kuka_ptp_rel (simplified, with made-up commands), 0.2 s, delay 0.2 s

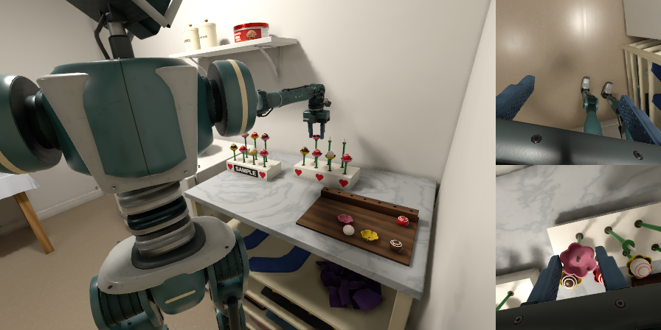R joints 78 29 85 58 -72 -87 -24, 354 -719 197, 6 -11 -99, -89 -46 0, 45. L joints 82 58 -74 97 -93 100 -142, 473 317 269, 0 0 -100, 0 -100 0, 110. Torso joints 490. Base. Camera -513 -33 508, 87 -32 -38, -38 -92 -8

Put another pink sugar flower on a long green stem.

R: PTP_REL {A1 0.12, A2 -0.10, A3 -0.15, A4 0.23, A5 -0.03, A6 -0.15, A7 -0.09}
R: GRIP(43.0)
L: PTP_REL {A1 -0.01, A2 0.08, A3 0.01, A4 0.04, A5 0.02, A6 -0.03, A7 -0.04}
